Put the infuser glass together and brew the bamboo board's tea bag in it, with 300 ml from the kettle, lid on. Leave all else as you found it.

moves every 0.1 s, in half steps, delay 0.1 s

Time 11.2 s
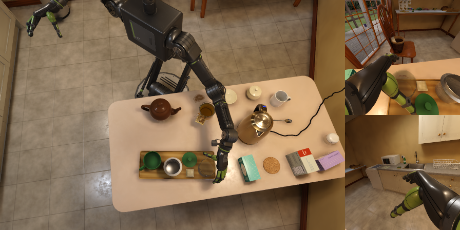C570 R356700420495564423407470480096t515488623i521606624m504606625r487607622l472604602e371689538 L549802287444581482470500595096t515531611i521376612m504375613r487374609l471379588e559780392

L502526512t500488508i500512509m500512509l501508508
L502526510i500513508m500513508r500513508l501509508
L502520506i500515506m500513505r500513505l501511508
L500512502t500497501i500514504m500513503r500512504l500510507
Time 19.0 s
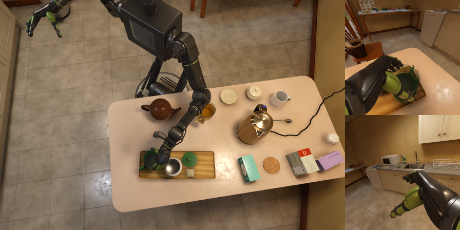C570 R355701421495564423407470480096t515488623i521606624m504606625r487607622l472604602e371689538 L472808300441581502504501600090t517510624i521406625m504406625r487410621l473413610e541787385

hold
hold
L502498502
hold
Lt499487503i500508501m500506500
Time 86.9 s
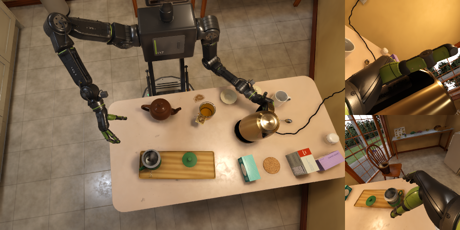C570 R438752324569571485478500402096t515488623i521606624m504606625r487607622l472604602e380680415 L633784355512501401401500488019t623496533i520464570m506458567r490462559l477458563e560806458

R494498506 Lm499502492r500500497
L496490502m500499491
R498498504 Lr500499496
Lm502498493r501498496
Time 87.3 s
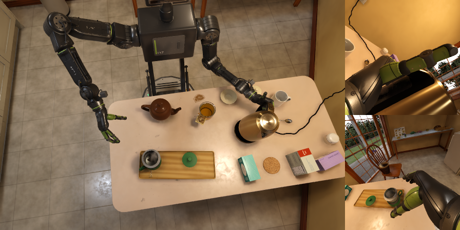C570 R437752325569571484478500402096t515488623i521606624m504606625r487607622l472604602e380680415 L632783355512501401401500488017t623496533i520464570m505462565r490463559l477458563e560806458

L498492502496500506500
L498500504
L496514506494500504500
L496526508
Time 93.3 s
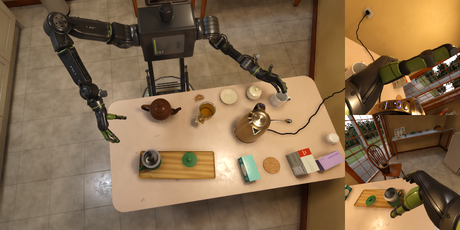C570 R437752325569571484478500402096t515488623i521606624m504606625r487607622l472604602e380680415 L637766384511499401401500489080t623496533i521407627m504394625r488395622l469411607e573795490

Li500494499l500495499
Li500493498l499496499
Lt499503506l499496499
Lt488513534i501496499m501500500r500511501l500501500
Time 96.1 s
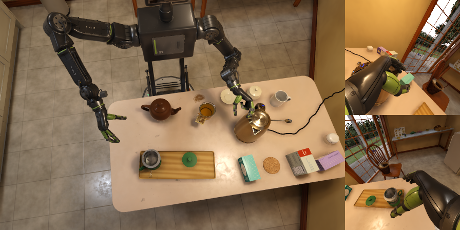C570 R437752325569571484478500402096t515488623i521606624m504606625r487607622l472604602e380680415 L587767348483546413405514526043t515482624i524424626m506424625r490460566l479461559e593792455

L426540446520516492500e478504428
L428548448520514492500e470506436
L430550450520514492500
L432554450518514494500
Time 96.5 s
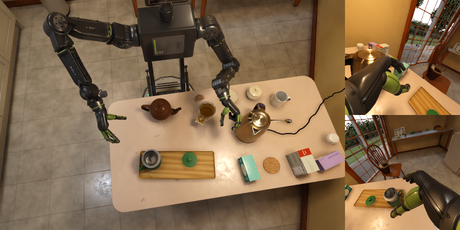C570 R437752325569571484478500402096t515488623i521606624m504606625r487607622l472604602e380680415 L570777336477561424409515539043t515482625i524424626m506424625r490459566l479461559e588793439

L434556450518514494500
L434554450518514494500
L434554450518514494500e462496446
L432554452518512494500e460492446
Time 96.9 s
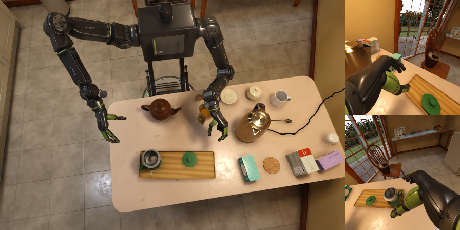C570 R437752325569571484478500402096t515488623i521606624m504606625r487607622l472604602e380680415 L555790325473572436414513550043t515482625i524424626m506424625r490459566l479461559e579794428

L434556452520512492500
L434556450518512492500
L434558450518514494500e458482446
L440556454516512494500e472472446
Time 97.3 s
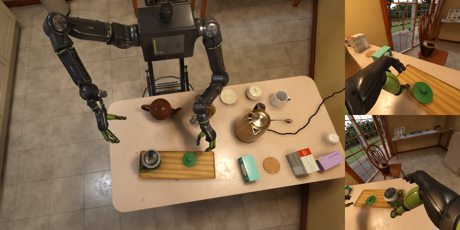C570 R437752325569571484478500402096t515488623i521606624m504606625r487607622l472604602e380680415 L540803315472582450420509560043t515482625i524424626m506424625r490459566l479461559e570793416

L450554460514508496500e472474452
L464546470508506498500
L478538482
L492520492
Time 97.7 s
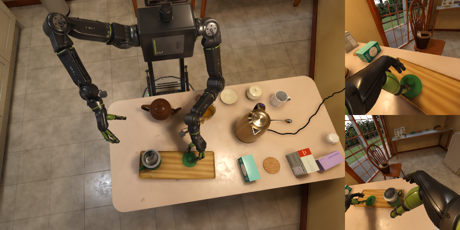C570 R437752325569571484478500402096t515488623i521606624m504606625r487607622l472604602e380680415 L528816306472587461425505566043t515482625i524424626m506424625r490459566l479461559e563788406

L498506500500500500500
hold
hold
hold
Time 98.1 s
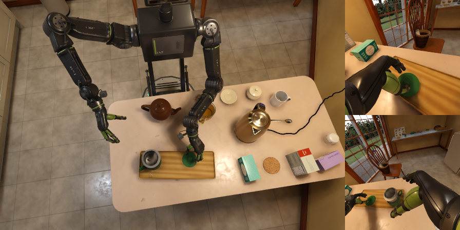C570 R437752325569571484478500402096t515488623i521606624m504606625r487607622l472604602e380680415 L527819305472588461425505566043t515482625i524424626m506424625r490459566l479461559e561788406

hold
hold
L504496502
hold
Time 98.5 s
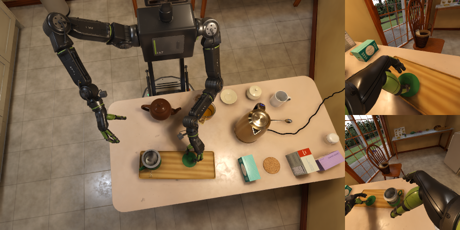C570 R437752325569571484478500402096t515488623i521606624m504606625r487607622l472604602e380680415 L527819305472588461425505566043t515482625i524424626m506424625r490459566l479461559e561788406

hold
hold
L500500502t500497500i500501500m500501500
L500504502t501488498i499506499m500505499r500500499l500499499
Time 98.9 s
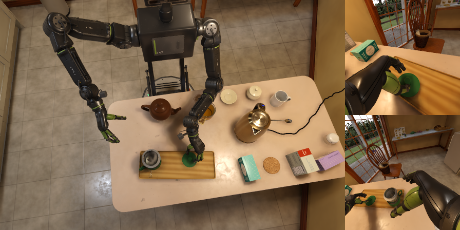C570 R437752325569571484478500402096t515488623i521606624m504606625r487607622l472604602e380680415 L527819305472588461425505566043t515482625i524424626m506424625r490459566l479461559e561788406

L500508500t500497500i500501500m500502500r500501500l500500501
L500508500t501487497i499507499m500506499r500500498l500500499
L500508500t499504500i500501500m500501500r500500501l501500501
L502508500
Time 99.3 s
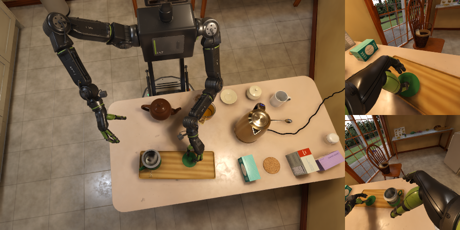C570 R437752325569571484478500402096t515488623i521606624m504606625r487607622l472604602e380680415 L527820305472588461425505566031t516474624i523428625m506428625r490460566l478461559e561788406

L502508500t499507501r500500501
L500508500
L500508500
L500508500
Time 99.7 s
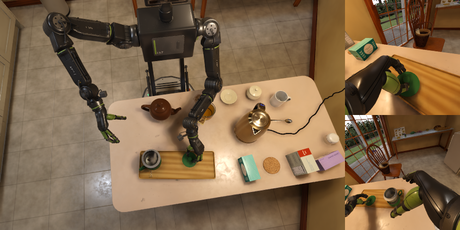C570 R437752325569571484478500402096t515488623i521606624m504606625r487607622l472604602e380680415 L527823304472588461425505566034t515478624i523429625m506428625r490460566l479461560e560788406

L500508500
L500506500
L502506502
L502506502
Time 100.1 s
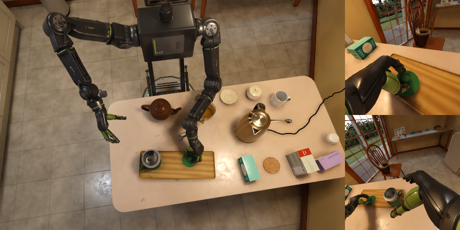C570 R437752325569571484478500402096t515488623i521606624m504606625r487607622l472604602e380680415 L526825304472588461425505566034t515478624i523429625m506428625r490460566l479461560e559789406

L502506502
L502504502
L502504502
L502506502
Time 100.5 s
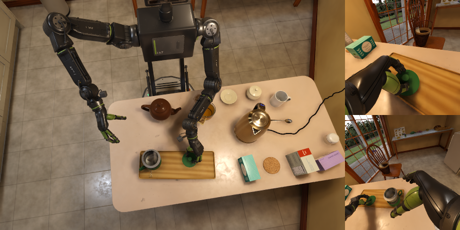C570 R437752325569571484478500402096t515488623i521606624m504606625r487607622l472604602e380680415 L526827304472588461425505566034t515478624i523429625m506428625r490460566l479461560e559789406

L502506502
L502506502
L502506502
L502498502
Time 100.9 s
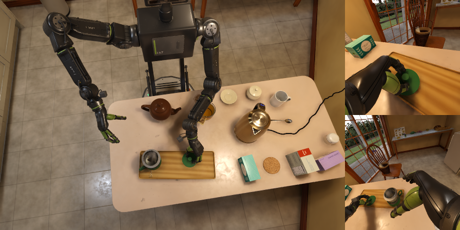C570 R437752325569571484478500402096t515488623i521606624m504606625r487607622l472604602e380680415 L526828304472588461425505566034t515478624i523429625m506428625r490460566l479461560e559789407

hold
hold
hold
hold
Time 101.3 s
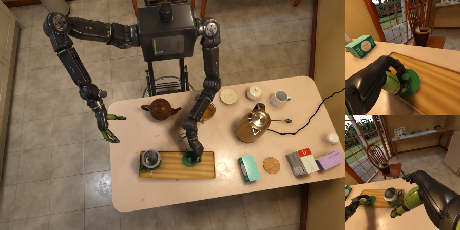C570 R437752325569571485478500402096t515488623i521606624m504606625r487607622l472604602e380680415 L526828304472588461425505566034t515478624i523429625m506428625r490460566l479461560e559789407

hold
Lt500495500i500504500m500504500
Lt500488500i500511500m500511500
Li500511500
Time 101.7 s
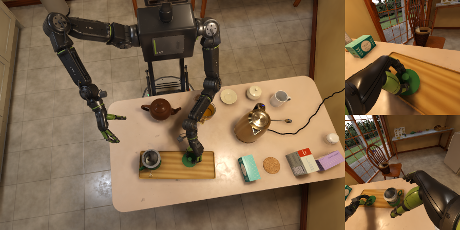C570 R437752325569571484478500402096t515488623i521606624m504606625r487607622l472604602e380680415 L526828304472588461425505566033t515477624i523430625m506429625r490460566l479461560e559789407

Lt500500499i500499500m500499500
Lt501497498i500498499m500496499r500500498l500500499
L502500502t501492497i499501498m500497499r500500497l500500497
L500496502t501495499i500501499r500500497
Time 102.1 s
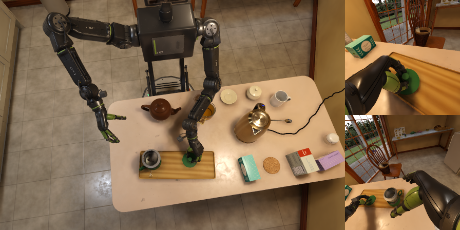C570 R437752325569571484478500402096t515488623i521606624m504606625r487607622l472604602e380680415 L526828304472588461425506566023t515472624i524434625m506434624r490460566l479461560e559789407

L498478502t500495499i500503499m500502500r500500497l501500497
L494458502500502502500m500503500r500500497l501499498
L480434500500508500500t500499500i500502500m500500501r500500497l501499498
L464422498500512500500m500500501r500500497l500500498
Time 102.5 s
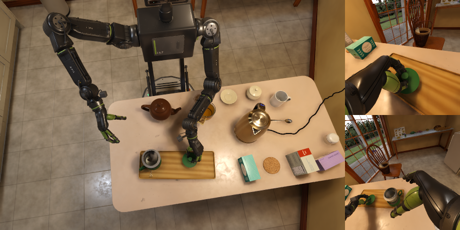C570 R437752325569571485478500402096t515488623i521606624m504606625r487607622l472604602e380680415 L526824304471588461426505567021t515470623i524434625m506435624r490460562l479461556e559789406

L448414496500514500500t501498500i499503500r500499498l500499498
L440414496500516500500t501496499i499504499m500501499r500499498e484470466
L436416496500518500500t502495499l500499499e480466464
L434420496500520500500t502493498i500504499m500502499r500499498l500499498e474466464
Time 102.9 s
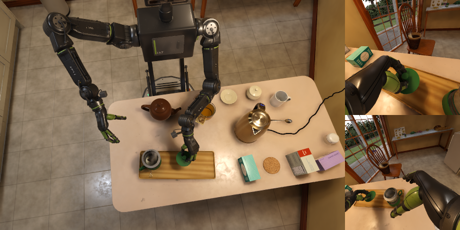C570 R437752325569571484478500402096t515488623i521606624m504606625r487607622l472604602e380680415 L515807303467588464433505574021t515470624i523434625m506435625r490459559l479459553e556784400

L424428494500522500500t502492498i500505499e466466466
L416442494500524500500i499505499m500502500r499499498e468458462
L408460492500526500500i499507499m500502500e478446460
L404476490498528500500r499499499e482436458
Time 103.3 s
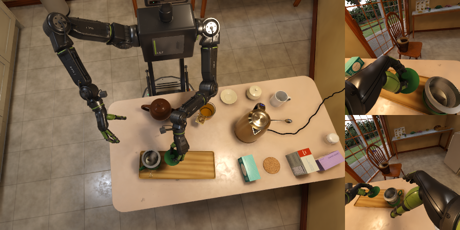C570 R437752325569571484478500402096t515488623i521606624m504606625r487607622l472604602e380680415 L498792301462588470446505584019t515469623i524434625m506437624r490458557l478458552e550776392

L408492490498526502500t501492498r500499499e482436462
L418506492500524502500i499508498m500502500e478442468
L436508496500518502500e476454476
L456504498500512500500e478466486
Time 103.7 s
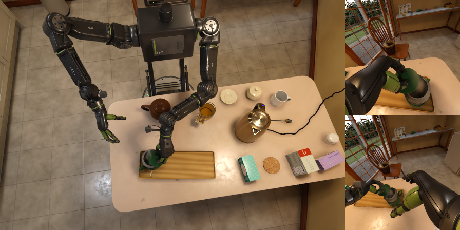C570 R437752325569571484478500402096t515488623i521606624m504606625r487607622l472604602e380680415 L478790299457587478463505593018t515469623i524434626m506438624r490457556l478458551e546763384

L478502500500508500500t502491498e486480492
Lt502492499
Lt502493499i499507498m500500499
Lt502494499
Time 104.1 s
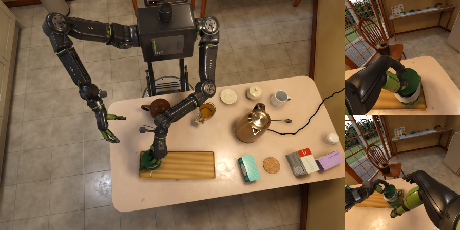C570 R437752325569571484478500402096t515488623i521606624m504606625r487607622l472604602e380680415 L471791299456588481469505595018t515469624i524435626m506439624r490457556l478458551e543758382

Li499506498m500499500
hold
Lt502496499i499504499m500499501r500500501
L502498504502500502500l500501501
